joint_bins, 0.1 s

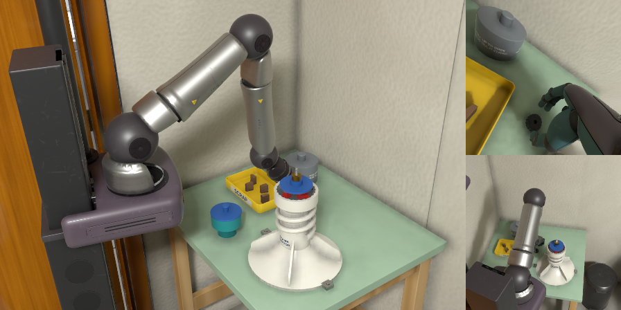R joints -12 61 8 110 21 -29 -17, 516 149 683, -1 -1 -100, 99 14 -1, 46, tips 15 17 124, 24 77 126, 7 78 125, -10 40 66, -21 39 60. Torso joints 647. Base. Camera -4 -1044 1577, 24 84 -48, 96 -29 -4

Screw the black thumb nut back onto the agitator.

128 128 128 128 128 128 128 122 128 128 128 128 128 128 128 128 128 128 128 128 128 128 128 128 128 128 128
